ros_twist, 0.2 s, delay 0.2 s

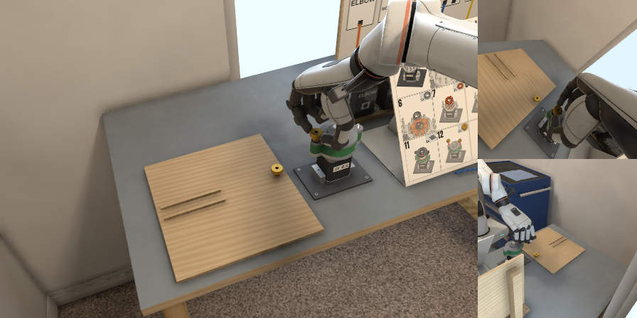R 567 -111 122, 0 -2 -100, 100 7 0, 14, tips 24 41 154, 25 92 156, 9 61 105, -14 57 94, -30 56 85. Camera 107 315 635, 65 -35 -67, -53 -85 -7

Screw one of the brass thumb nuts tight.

twist: {linear: {x: 0.007, y: 0.005, z: -0.001}, angular: {x: 0.00, y: 0.03, z: 1.07}}
gripper: {position: 0.014}
thumb: {thumb_x: 0.000, thumb_y: 0.000, thumb_z: 0.000}
index: {index_x: 0.000, index_y: 0.000, index_z: 0.000}
middle: {middle_x: 0.000, middle_y: 0.000, middle_z: 0.000}
ring: {ring_x: 0.000, ring_y: 0.000, ring_z: 0.000}
little: {little_x: 0.000, little_y: 0.000, little_z: 0.000}
